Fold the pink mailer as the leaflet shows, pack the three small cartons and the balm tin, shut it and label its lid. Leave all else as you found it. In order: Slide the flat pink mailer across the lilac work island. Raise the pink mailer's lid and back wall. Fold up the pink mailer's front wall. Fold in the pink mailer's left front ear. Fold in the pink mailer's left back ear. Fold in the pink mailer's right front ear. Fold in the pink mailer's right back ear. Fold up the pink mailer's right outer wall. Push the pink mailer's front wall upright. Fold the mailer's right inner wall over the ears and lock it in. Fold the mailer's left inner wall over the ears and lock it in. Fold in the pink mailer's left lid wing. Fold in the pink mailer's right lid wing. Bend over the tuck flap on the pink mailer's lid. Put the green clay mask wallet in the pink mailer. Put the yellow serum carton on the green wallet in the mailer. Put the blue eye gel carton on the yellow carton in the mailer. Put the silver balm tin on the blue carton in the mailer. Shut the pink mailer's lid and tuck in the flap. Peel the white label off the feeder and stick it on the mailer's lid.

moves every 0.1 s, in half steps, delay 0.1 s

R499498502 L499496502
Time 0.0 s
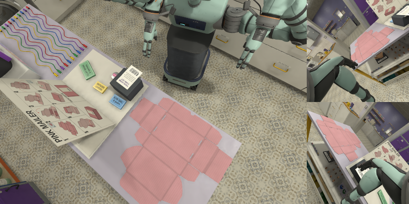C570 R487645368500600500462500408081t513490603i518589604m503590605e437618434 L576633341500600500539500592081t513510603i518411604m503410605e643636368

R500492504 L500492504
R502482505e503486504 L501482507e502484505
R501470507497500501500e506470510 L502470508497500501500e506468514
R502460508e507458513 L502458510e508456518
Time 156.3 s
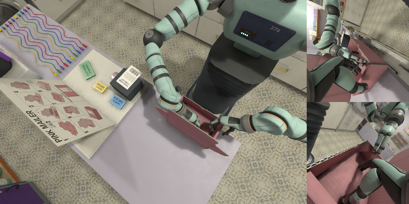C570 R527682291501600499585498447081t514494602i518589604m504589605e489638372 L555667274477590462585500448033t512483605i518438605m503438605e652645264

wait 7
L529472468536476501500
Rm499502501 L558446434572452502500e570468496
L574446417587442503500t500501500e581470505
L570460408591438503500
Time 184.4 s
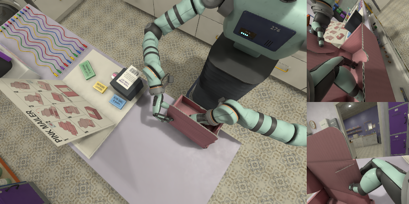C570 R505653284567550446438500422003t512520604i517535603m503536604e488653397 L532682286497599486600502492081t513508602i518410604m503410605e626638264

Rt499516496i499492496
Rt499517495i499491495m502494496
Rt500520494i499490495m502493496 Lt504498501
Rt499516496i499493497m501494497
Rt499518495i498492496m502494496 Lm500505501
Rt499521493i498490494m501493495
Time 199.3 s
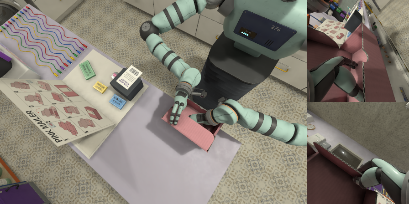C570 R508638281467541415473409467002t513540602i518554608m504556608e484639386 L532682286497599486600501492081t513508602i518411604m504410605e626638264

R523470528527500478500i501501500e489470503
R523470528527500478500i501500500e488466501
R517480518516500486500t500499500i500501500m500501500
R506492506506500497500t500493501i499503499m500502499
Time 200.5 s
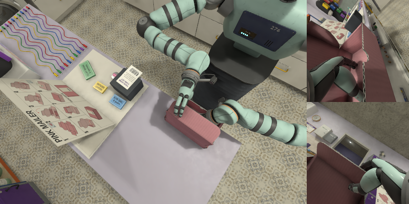C570 R513632287476563426459424449027t513520604i518559606m503560605e482631385 L532682286497599486600502492081t513508602i518411604m504410605e626638264

R499472515521500482500
R490478531516500486500
R473480547515500490500e481456553
R455482562515500490500
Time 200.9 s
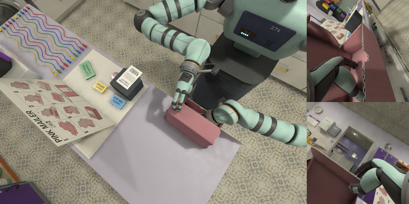C570 R510627294483575436451437440027t513520604i518559606m503559605e479623391 L532682286497599486600502492081t513508602i518411604m504410605e626638264

R433488571516500488500
R419494570513500489500
R447494544507500495500
R484496514
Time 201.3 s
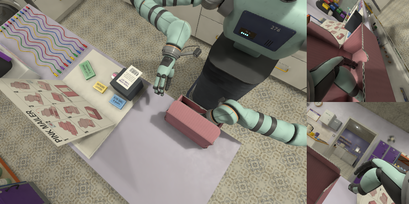C570 R497626308489581442447446434027t513520604i518559606m503559605e478613413 L532682286497599486600502492081t513508602i518411604m503411605e626638264

hold
hold
hold
hold
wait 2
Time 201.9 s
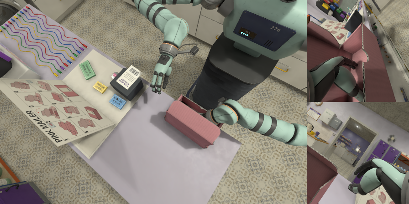C570 R496626308489581443447446434027t513520604i518559606m503559605e478613413 L532682286497599486600502492081t513508602i518411604m503411605e626638264

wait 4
R532496478
R563494454e495520411 Lm500501500
R573500439497500501500e504524391
R572506434494500503500t500502500i500496500m500497500
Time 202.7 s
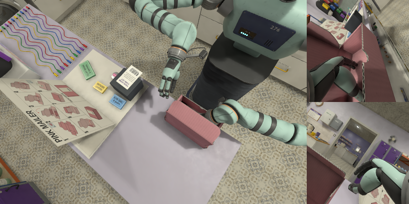C570 R507626299488581442447445435027t513520604i518559606m503559605e478616397 L532682286497599486600502492081t513508602i518411604m503411605e626638264

R554508445495500504500t500504500i500495500m500495500
R534508462495498504500t500504500i500493500m500495500
R517504482t500504500i500493500m500495500
R505500496t500504500i500493500m500495500 Lm499501501
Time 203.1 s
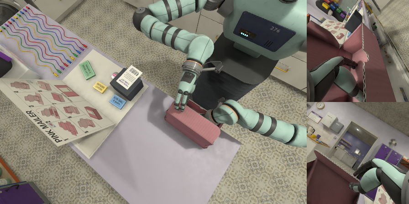C570 R515628290486578439450442436017t513524604i518552606m503554605e481622384 L532682286497599486600501492081t514508602i518411604m504410605e626638264

R500498500i500493499m500495500
Rt500504500i500493499m500495500
Rt500504500i500494500m500495500
Rt500504500m500495500
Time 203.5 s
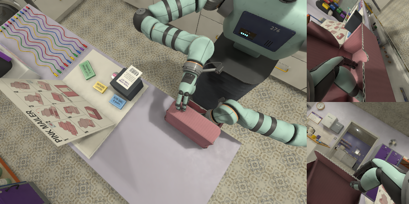C570 R515628290487578439450442436005t513528604i518545606m503548606e481622384 L532682286497599486600502492081t513508602i518411604m503410605e626638264

Rt500504500i499501500m500494500
R504502502496500503500t500505500
R508518511476502519500t500506498i499493498m500498499
R512534516457502534500t501514495i499488496m501496497e507570522
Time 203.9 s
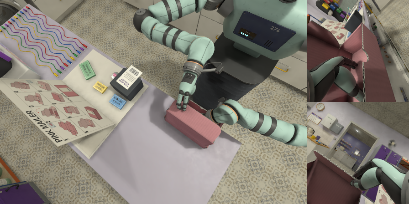C570 R516629291481572433453434441001t513531605i517544606m503545606e481626385 L532682286497599486600502492081t513508602i518411604m503410605e626638264

R502538501453500536500t502519491i499484493m501493495e509562521
R487536482460500533500e510546512
R474536468474500523500i499487494e506530501
R467534460486498513500e506516494
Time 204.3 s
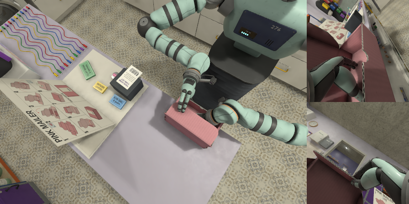C570 R513635288467543416472411465000t513532604i517543606m504546605e483636387 L533682286497599486600502492081t513508602i518411604m503410605e626638264

R464536456492500507500t502517493i499486494e507510488
R465540454494500506500e509510482
R470544459498500504500e509512482
R475542466500498500500 Lm500501500
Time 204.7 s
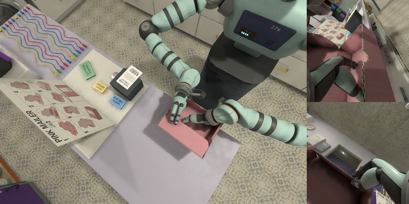C570 R505641278465535413477407471001t513532604i520543606m504547605e485638384 L532682286497599486600502492081t513508602i518411604m503410605e626638264

R485528481
R497514494503500499500
hold
Rt503517493i496485493m500490496 Lm500501501
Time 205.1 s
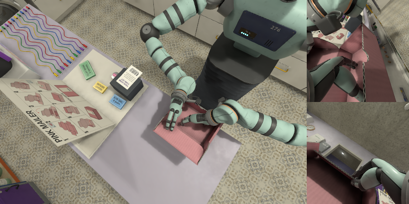C570 R503644276465534413478406472001t513532604i520543606m504547605e485639383 L532682286497599486600501492081t514508602i518411604m503410605e626638264

hold
hold
hold
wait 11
R514488512507500495500t503512496i498489496m499493497
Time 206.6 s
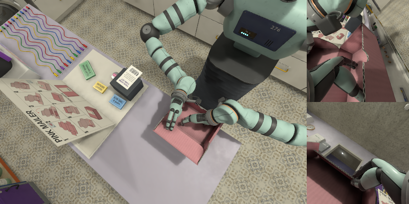C570 R503644276465534413478406472001t513532604i519543606m505547606e485639383 L532682286497599486600502492081t514508602i518411604m504410605e626638264

R523470526512500490500t501504499i499497499m500498499
R530462534516498486500t500499500i500501500m500501500e486474513 Lm500500501
R531462535520500484500t500499500i500502500m501502500e488470510
R528462533524500481500t500499500i500502500m500503500e490470506
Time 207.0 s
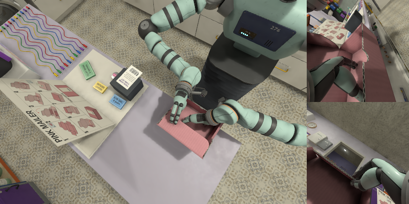C570 R509637283468546417470412463004t513529605i518544606m505548606e483635386 L532682286497599486600502492081t514508602i518411604m504410606e626638264

R525466529525500479500t500502499i501500500m500499500e492468502
R516480517516500486500t501499499i501507501m500503500e496480500
R506492506506500497500t500492499i501515499m500508500 Lm500500499
Rt500486500i501521498m500511500
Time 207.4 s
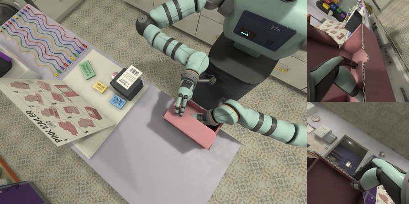C570 R513633287474559424462421452010t513527604i519548607m505551605e482630386 L532682286497599486600502492081t514508602i518411604m504410606e626638264

Rt500491501i500521496m499508500
Rt500497501i498508499
R500494500501500498500i498498501
R502482501512500490500i499494501 Lm499501501
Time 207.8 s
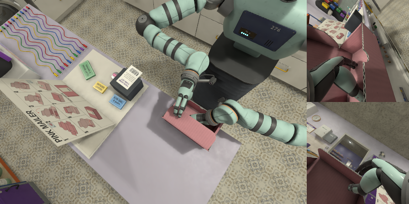C570 R512633287474559424461421452030t513519605i518564605m504559606e482630386 L532682286498599486600501492081t514508602i518411604m504410605e626638264

R503472506523500483500
R500472518523500483500i500498500 Li500499500
R490478531516500486500
R475480548513500489500e482456554
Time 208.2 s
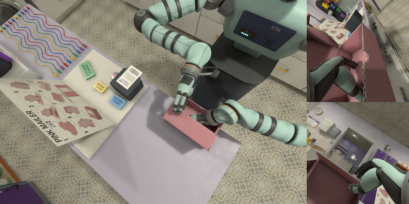C570 R512628291482573434453435441028t513519605i518560605m504559606e480623388 L532682286497599486600501492081t514508602i518410604m503410605e626638264

R456482561515500490500 Li500501500
R433488571515500490500
R419492570513500489500
R447496544508500493500
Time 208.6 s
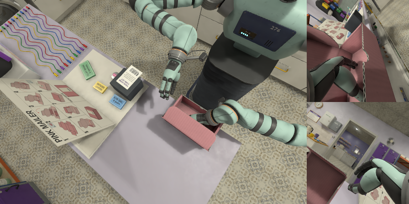C570 R498626306488580442447445435028t513519605i518559605m504559606e478611411 L532682286497599486600501492081t514508602i518411604m503410605e626638264

R484498514
hold
hold
hold
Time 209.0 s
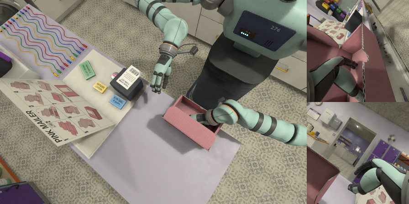C570 R496626308489581443447446434028t513519605i518559605m504559606e478610414 L532682286497599486600502492081t514508602i518411604m503410605e626638264

Lm500501501
hold
hold
Lm500500501
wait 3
L501498498
L504486497500494500500
L510480490493468496500t501500501
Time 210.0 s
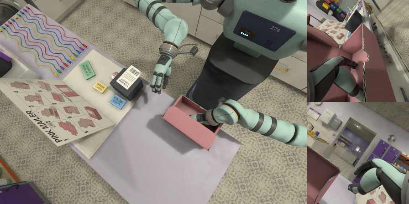C570 R496627307489581443447447434028t513519605i518559605m504559606e478610414 L532681285497599486600502494081t516507602i518411604m503410606e626637264

L514480482488446493500t497503501m500500499
L501484478491460495500
L486492472t497502500
L478498468
